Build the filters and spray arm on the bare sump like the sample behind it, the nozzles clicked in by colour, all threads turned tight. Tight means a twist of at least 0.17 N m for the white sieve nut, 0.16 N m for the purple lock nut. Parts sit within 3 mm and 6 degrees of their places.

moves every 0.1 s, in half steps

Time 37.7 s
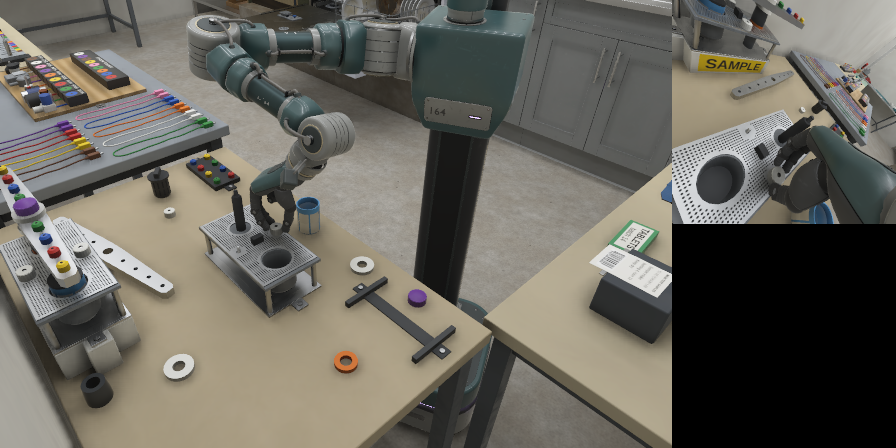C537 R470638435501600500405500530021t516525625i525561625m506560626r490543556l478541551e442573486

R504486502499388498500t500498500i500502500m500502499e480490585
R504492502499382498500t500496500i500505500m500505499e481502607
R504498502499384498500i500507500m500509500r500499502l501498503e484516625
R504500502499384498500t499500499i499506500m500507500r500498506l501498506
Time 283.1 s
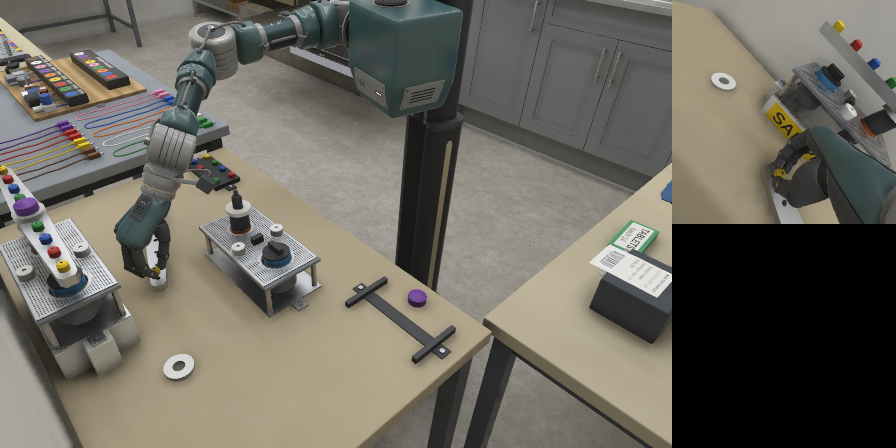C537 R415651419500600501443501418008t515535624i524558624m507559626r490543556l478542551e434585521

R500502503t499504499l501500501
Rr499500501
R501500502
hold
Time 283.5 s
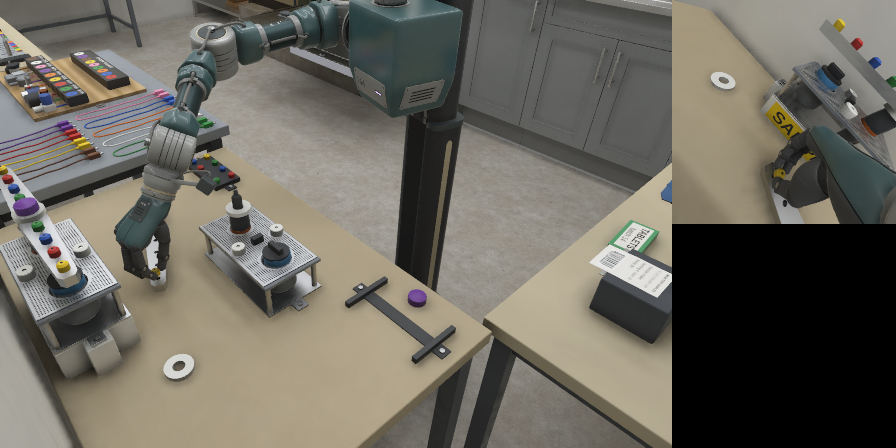C537 R415651419500600501443500418009t515534624i523558625m507559625r490543557l478542552e434586521

R503500500498500501500i501500500m500496498r500500501
R504500502497500505500t499504498i501501500l501499501
R505502503498500507500t499504499r500499501
R504502502t499503499m499497498r500499502l500499502
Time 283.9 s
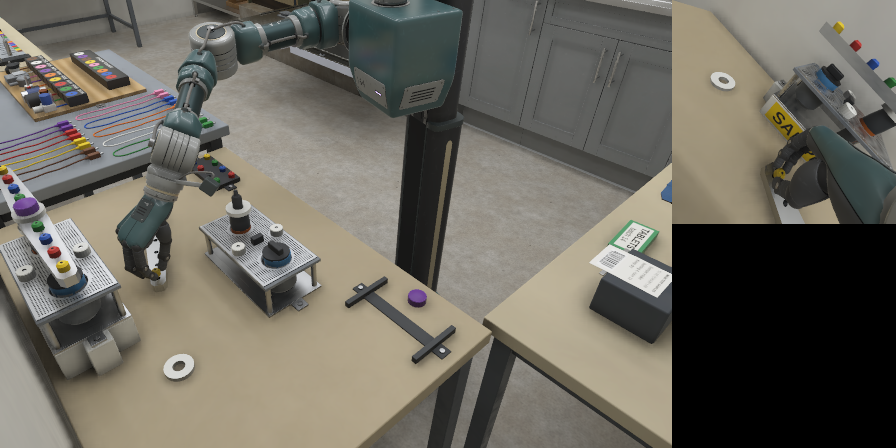C537 R415652419497600499443498418010t515534624i524559625m507559625r490542558l479541552e433586522

R503502500i499499500
R503504500
R503504500m500497499r500500501l501500501
hold
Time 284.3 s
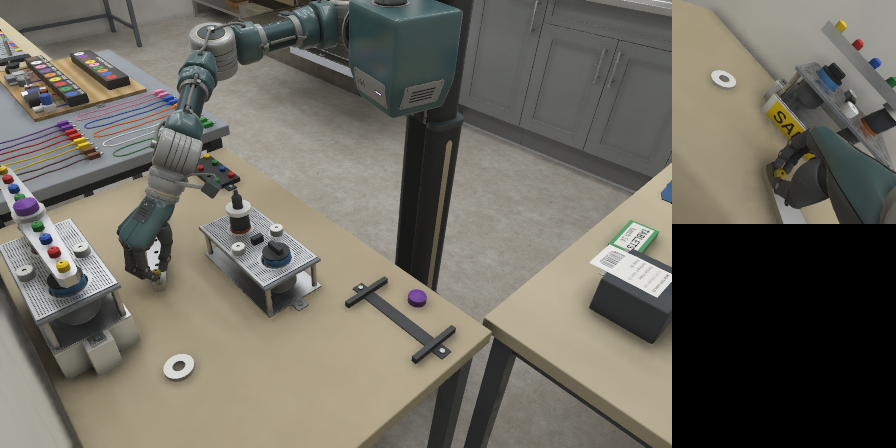C537 R415653419496600499443497418010t514534624i523559625m506559625r490542559l478540554e434586521

hold
R503496500
R503494500
R502496499501500494500
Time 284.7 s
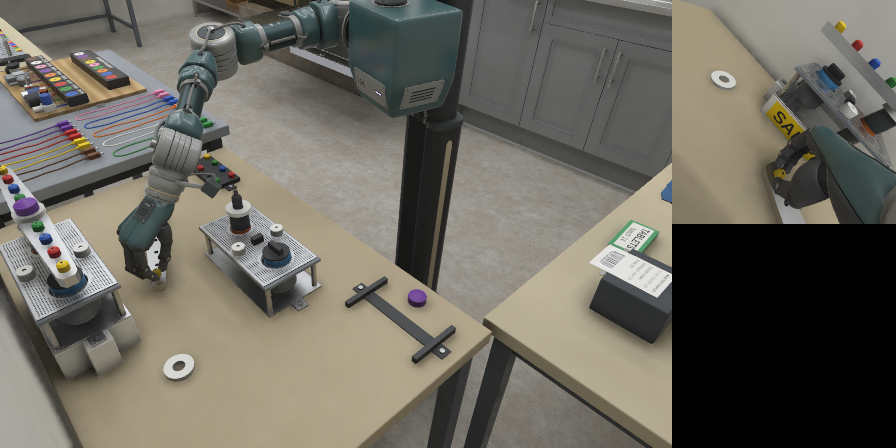C537 R415652419497600499443497418010t514534624i523559625m506559625r490542560l479540554e434586521

R500500497501500489500
R502502499501500489500
R503504500
hold
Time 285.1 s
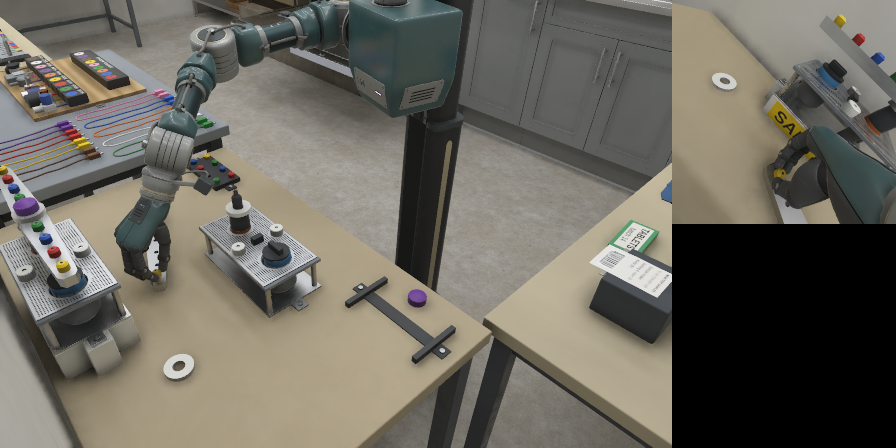C537 R415653419503600500443502418010t514534624i523559625m506559625r490542560l479540554e434587521

hold
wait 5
R504496502
R504494502500500503500
R503496500503500513500
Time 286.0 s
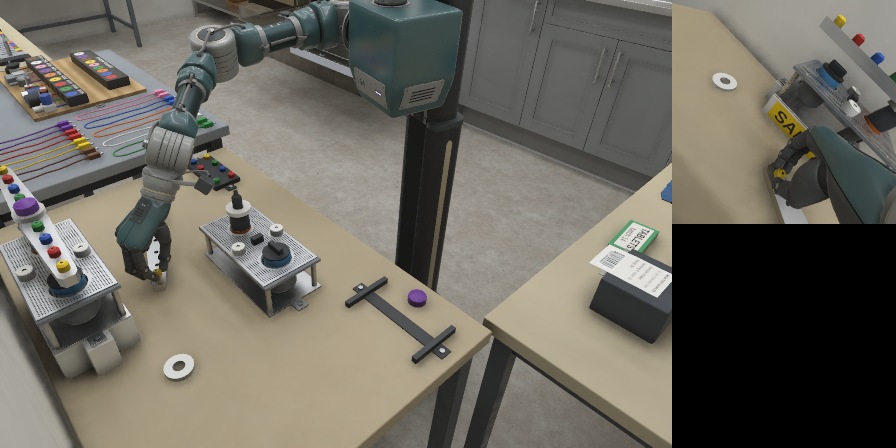C537 R415652419502600500443501418010t514534624i523559625m506559625r490542560l479540554e434587521

R503500500505500522500
R504502499505500516500
R503502500
R503502500501500502500
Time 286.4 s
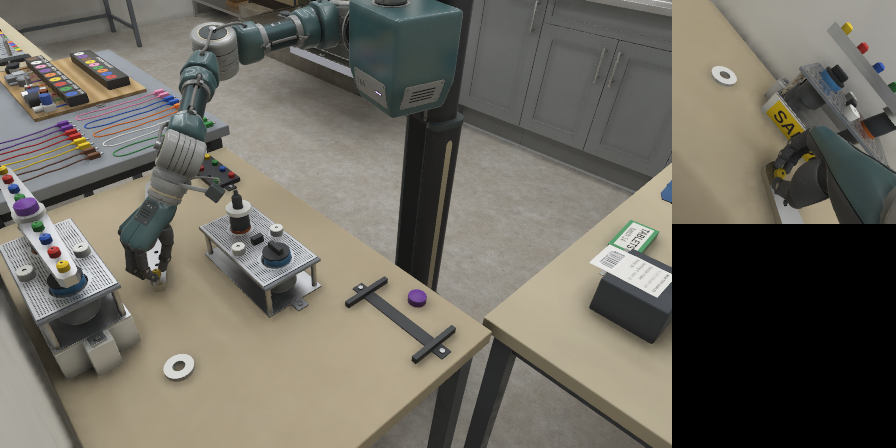C537 R415652419492600503443498418010t514534624i523559625m506559625r490542560l479540554e435585520

hold
hold
hold
Rt500501500m500499500
Rt501500500m500499500
